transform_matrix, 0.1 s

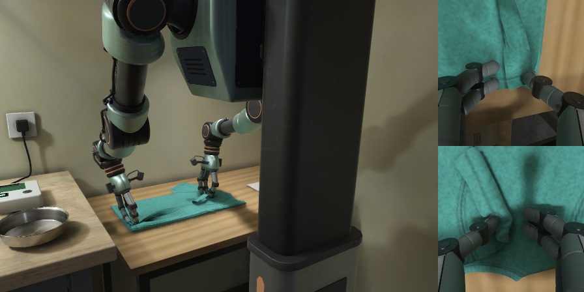R 562 -178 28, -10 17 -98, 100 -1 -10, 27, tips 0 -23 145, 12 22 147, -12 21 147. L 487 138 30, -33 -20 -92, -94 1 34, 27, tips 0 23 146, 12 -22 147, -12 -21 147. Base. Camera -517 444 520, 82 -51 -24, -53 -85 1
right matrix: 0.022 0.995 -0.096 0.562 0.985 -0.006 0.172 -0.178 0.170 -0.098 -0.980 0.028; gripper: 0.027; thumb: 0.000 -0.023 0.145; index: 0.012 0.022 0.147; middle: -0.012 0.021 0.147
left matrix: 0.064 -0.942 -0.330 0.487 -0.979 0.005 -0.204 0.138 0.194 0.336 -0.922 0.030; gripper: 0.027; thumb: 0.000 0.023 0.146; index: 0.012 -0.022 0.147; middle: -0.012 -0.021 0.147
base: 0.000 0.000 0.000

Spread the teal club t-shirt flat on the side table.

right matrix: 0.012 0.999 -0.032 0.578 0.989 -0.007 0.150 -0.178 0.149 -0.033 -0.988 0.027; gripper: 0.026; thumb: 0.000 -0.022 0.145
left matrix: 0.053 -0.961 -0.273 0.500 -0.981 0.001 -0.195 0.137 0.187 0.278 -0.942 0.029; gripper: 0.021; thumb: 0.000 0.018 0.144; index: 0.012 -0.018 0.146; middle: -0.012 -0.018 0.146
